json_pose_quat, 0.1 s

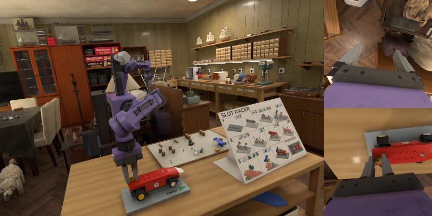R -78 -759 99, 0 1 -100, 100 6 0, 22. L 417 404 288, 0 0 -100, 0 100 0, 94. Base. Camera -164 -1340 492, 36 90 -24, 91 -39 -9
{"right": {"position": [-0.078, -0.759, 0.099], "rotation": [0.002, -0.684, -0.729, -0.004], "gripper": 0.022}, "left": {"position": [0.417, 0.404, 0.288], "rotation": [0.000, 0.000, 1.000, 0.000], "gripper": 0.094}, "base": [0.000, 0.000, 0.000]}

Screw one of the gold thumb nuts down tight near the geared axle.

{"right": {"position": [-0.077, -0.760, 0.099], "rotation": [0.002, -0.859, -0.513, -0.002], "gripper": 0.017}}
